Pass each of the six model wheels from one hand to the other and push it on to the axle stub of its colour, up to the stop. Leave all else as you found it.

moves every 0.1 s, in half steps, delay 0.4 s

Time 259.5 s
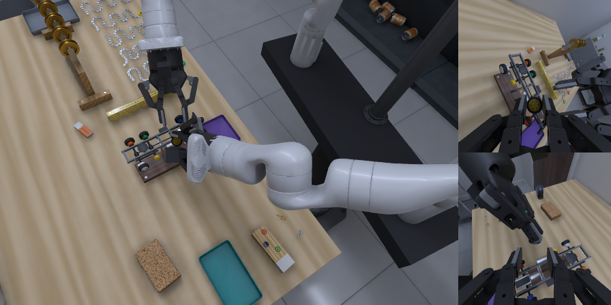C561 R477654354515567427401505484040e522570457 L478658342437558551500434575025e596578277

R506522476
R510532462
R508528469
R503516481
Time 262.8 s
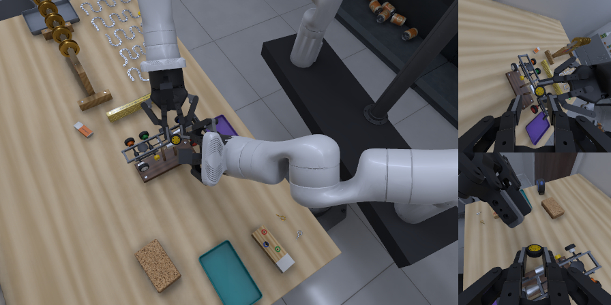C561 R477661348515573433402501479025e520574448 L489651333437567540499447585040e612564286

R487522475527488517500 L591518478465498495540
R487522476526488518500 L576520484467498494540
R486524477525488516500 L557516489467498494540
R488528478527488516500 L535510493474498495536
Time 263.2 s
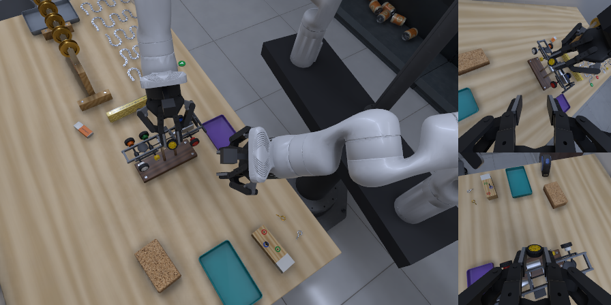C561 R474664346511585448405495471025e522577438 L508652325439575525496466594040e625555297

R488532485527488517500 L516502498481498497500
R487532491527488517500 L506502498
R485532500525488516500 L501500504496500499500
R488528503520490513500
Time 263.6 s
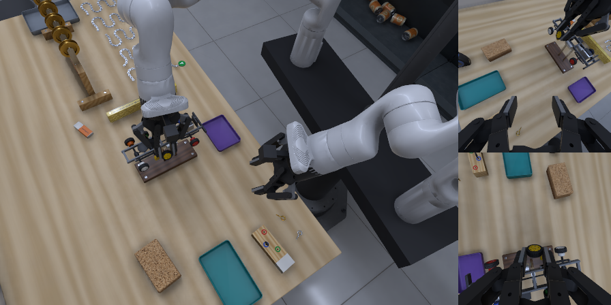C561 R471669340504594467409490460025e523587423 L525656321442581504494491599063e637548315

R491520506515494510500
R497508503
L500500500
hold
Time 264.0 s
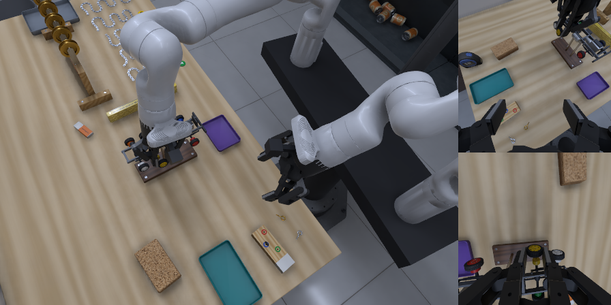C561 R468677339493599489415488448025e524602407 L527657320443582496493500600085e638548319

hold
hold
hold
R499500502
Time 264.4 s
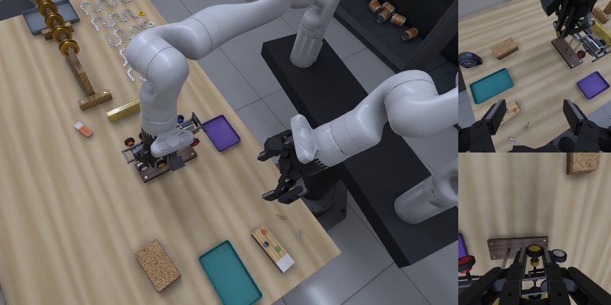C561 R467678340490599493416488446025e525604406 L527657320443582496493500600085e638548319

R497500505
R496500507
R496500507
R494500508
R494500508
R494500510
